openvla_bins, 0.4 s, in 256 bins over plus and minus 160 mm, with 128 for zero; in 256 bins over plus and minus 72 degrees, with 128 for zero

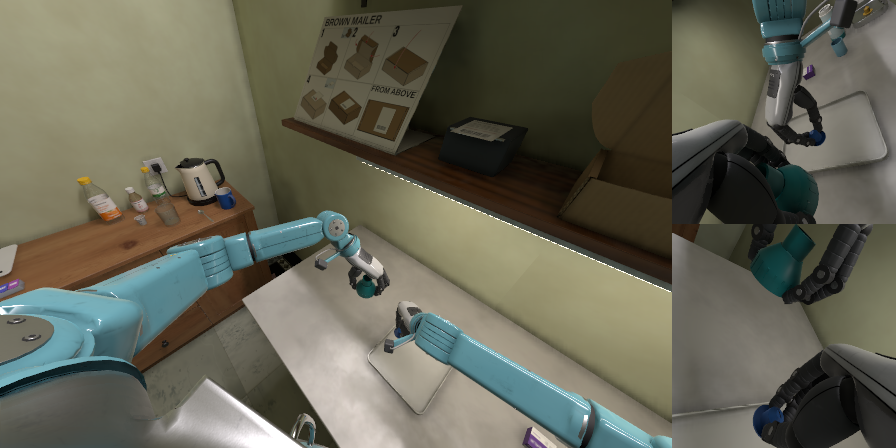R 183 294 622, 0 77 64, 7 -64 77, 10, tips 14 33 125, 21 60 126, 4 55 125. L 85 181 635, 0 77 64, -96 -18 21, 45, tips 17 -16 124, 21 -77 125, 4 -76 125. Base. Camera 1515, 0 -77 -64

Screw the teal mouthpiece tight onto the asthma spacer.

100 106 80 128 126 126 0 128 129 128 128 128 128 129 127 127 128 128 128 128 128 128 81 128 128 128 128 128 128 128 128 128 128 128 128
